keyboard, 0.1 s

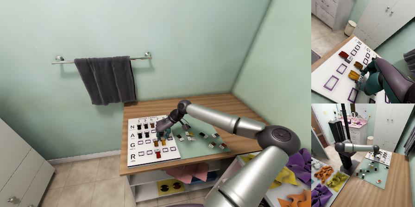R 41 597 448, 0 100 -1, -99 0 -17, 9, tips 16 29 124, 15 62 125, 6 45 63, -10 43 56, -22 42 51. Base. Camera 640, 0 61 80, 100 0 0

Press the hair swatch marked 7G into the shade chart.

> f2 x9 thumb 1 12 -7 index 2 -11 -7 ring 0 0 1
